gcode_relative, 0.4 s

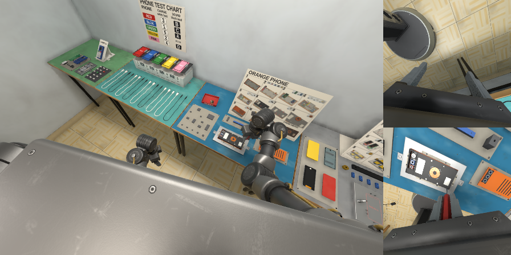R 532 -209 141, 0 0 -100, 36 -93 0, 16. L 307 289 64, 0 0 -100, 80 60 0, 94. Base. Camera 114 18 841, 50 13 -86, 26 -97 0

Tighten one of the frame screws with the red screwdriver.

T1 G91 G1 X-0.2 Y-1.6 Z-0.3 A0.0 B0.0 C0.0 S0.4
T2 G91 G1 X0.4 Y-0.3 Z-0.2
M100 (base) -16.4 -0.6 4.4
